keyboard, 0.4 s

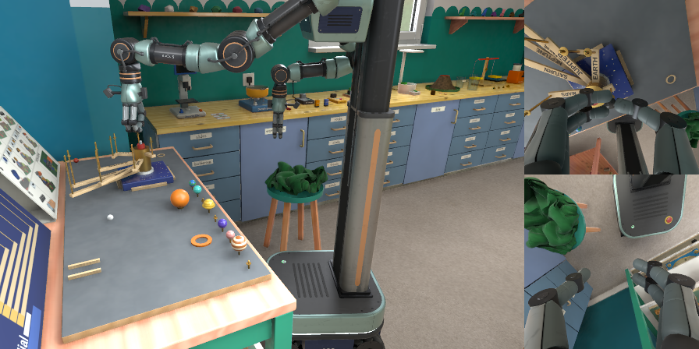R 70 431 1473, 0 100 3, -10 3 -99, 60, tips 0 -39 146, 12 38 146, -12 38 146. L -379 319 1084, 0 100 0, 7 0 100, 4, tips 0 12 129, 12 -7 130, -12 -10 130. Base. Camera 477, 0 39 92, 100 -1 0

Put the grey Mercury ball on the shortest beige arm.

L> d1 f5 e12 x4
